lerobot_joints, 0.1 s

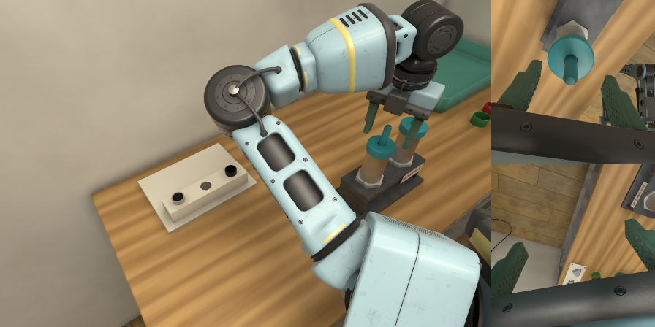R joints 169 4 -83 64 -52 115 -108, 432 7 400, 0 0 -100, 0 100 0, 110. L joints -12 121 76 115 119 -102 -137, 420 293 224, 0 1 -100, -23 -97 -1, 68. Torso joints 272. Base. Camera -130 334 643, 62 32 -71, 42 -91 -4
{"right_j1.pos": 169.1, "right_j2.pos": 3.6, "right_j3.pos": -82.9, "right_j4.pos": 63.7, "right_j5.pos": -51.8, "right_j6.pos": 115.1, "right_j7.pos": -108.2, "right_grip.pos": 100, "left_j1.pos": -11.7, "left_j2.pos": 120.5, "left_j3.pos": 76.1, "left_j4.pos": 115.5, "left_j5.pos": 119.1, "left_j6.pos": -102.3, "left_j7.pos": -137.1, "left_grip.pos": 62, "t1.pos": 271.9, "forward.pos": 0.0, "left.pos": 0.0, "turn_left.pos": 0.0}

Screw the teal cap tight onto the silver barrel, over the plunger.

{"right_j1.pos": 169.1, "right_j2.pos": 3.6, "right_j3.pos": -82.9, "right_j4.pos": 63.8, "right_j5.pos": -51.8, "right_j6.pos": 115.1, "right_j7.pos": -108.1, "right_grip.pos": 100, "left_j1.pos": -6.9, "left_j2.pos": 121.7, "left_j3.pos": 78.0, "left_j4.pos": 115.7, "left_j5.pos": 124.9, "left_j6.pos": -105.6, "left_j7.pos": -133.9, "left_grip.pos": 90, "t1.pos": 271.9, "forward.pos": 0.0, "left.pos": -0.1, "turn_left.pos": 0.0}
